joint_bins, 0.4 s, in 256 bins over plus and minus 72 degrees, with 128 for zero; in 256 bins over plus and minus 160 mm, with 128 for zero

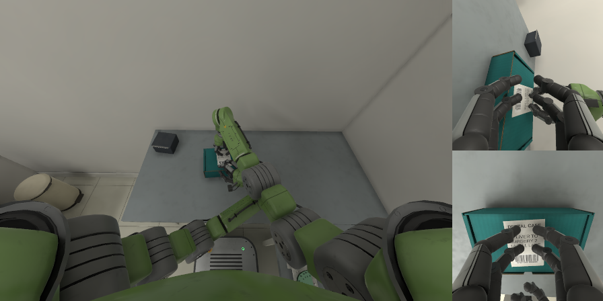R joints -23 23 43 30 140 119 -113, 582 12 103, 0 0 -100, 11 -99 0, 19, tips 19 -19 148, 18 16 147, -18 15 147, -18 -14 147. L joints -58 10 9 75 59 135 26, 464 14 128, 63 70 -34, 42 7 91, 19, tips 19 17 147, 18 -18 147, -18 -17 146, -18 17 146. Torso joints 760. Base. Head 0 55. Camera 107 -1 796, 57 0 -82, 0 -100 0

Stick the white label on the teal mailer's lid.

129 135 117 126 133 119 134 27 128 131 127 128 127 128 128 128 128 128 127 128 133 103 134 154 130 123 123 38 128 128 128 128 128 128 128 128 128 128 128 128 128 128 128 128 128 128
